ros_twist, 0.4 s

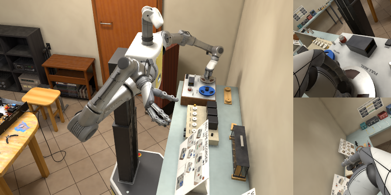R 257 -531 670, 91 -9 -39, -16 -97 -16, 104, tips 9 -10 133, 25 112 135, 7 113 135, -11 113 131. L 447 576 143, 1 0 -100, 38 92 0, 19, tips 15 -31 133, 26 -66 135, 7 -68 135, -11 -47 60. Base. Camera 321 -1284 1305, -17 78 -61, 98 20 -1

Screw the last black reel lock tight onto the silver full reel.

right_twist: {linear: {x: 0.001, y: 0.000, z: 0.000}, angular: {x: 0.00, y: 0.00, z: 0.00}}
right_gripper: {position: 0.104}
right_thumb: {thumb_x: 0.000, thumb_y: 0.000, thumb_z: 0.000}
right_index: {index_x: 0.000, index_y: 0.000, index_z: 0.000}
right_middle: {middle_x: 0.000, middle_y: 0.000, middle_z: 0.000}
right_ring: {ring_x: 0.000, ring_y: 0.000, ring_z: 0.000}
left_twist: {linear: {x: 0.001, y: 0.001, z: -0.001}, angular: {x: 0.00, y: 0.00, z: -1.98}}
left_gripper: {position: 0.004}
left_thumb: {thumb_x: 0.001, thumb_y: 0.002, thumb_z: -0.001}
left_index: {index_x: 0.000, index_y: 0.000, index_z: 0.000}
left_middle: {middle_x: 0.000, middle_y: 0.000, middle_z: 0.000}
left_ring: {ring_x: 0.000, ring_y: 0.000, ring_z: 0.000}
cmd_vel: {linear: {x: 0.000, y: 0.000}, angular: {z: 0.000}}
